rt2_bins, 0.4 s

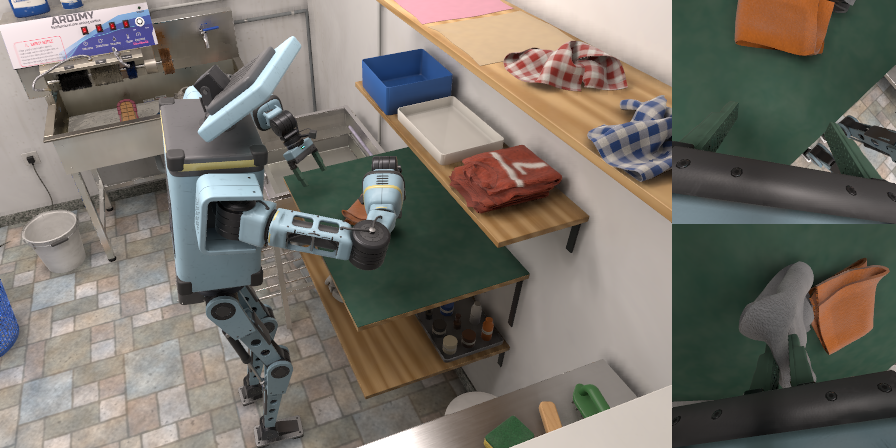R 485 -75 1008, 15 26 -95, -53 83 14, 12. L 321 211 997, 34 -41 -85, -77 -64 0, 101. Base. Camera -31 -1358 2092, 20 75 -64, 95 -30 -5

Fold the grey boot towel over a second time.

0 148 108 98 139 136 160 233 128 128 128 128 128 128 21 128 128 128
